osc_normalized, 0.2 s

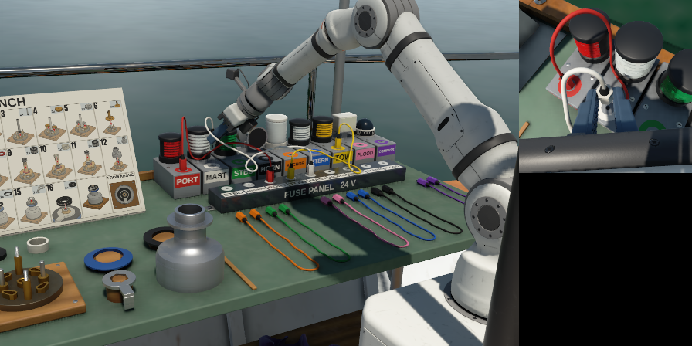R 828 150 992, 58 41 -71, 57 -82 -1, 16. Camera -517 771 1429, 82 -46 -34, -48 -88 3

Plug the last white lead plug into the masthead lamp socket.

[-0.003, 0.001, -0.076, 0.000, 0.000, 0.000, 1.00]
